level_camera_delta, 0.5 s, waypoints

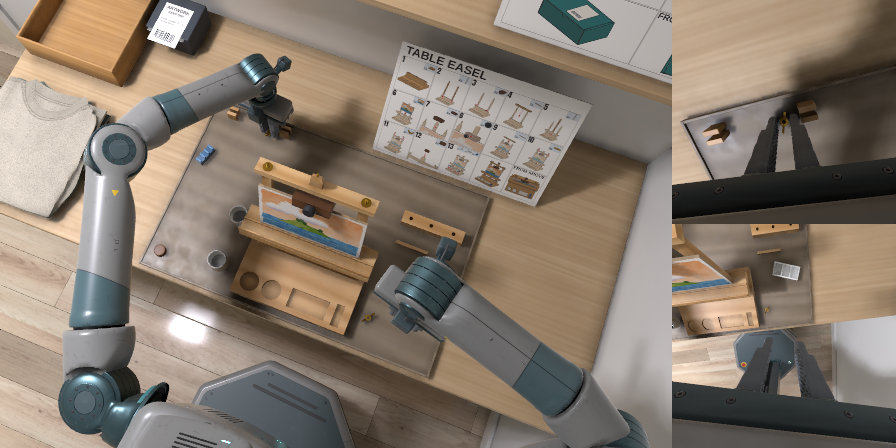R 122 1089 151, 0 100 0, 80 0 -60, 34. L -164 1423 659, 0 100 -1, 89 0 -47, 19. Camera 1455, 0 96 28, 100 0 0

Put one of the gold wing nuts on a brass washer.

R500500500 L500508500500500500500
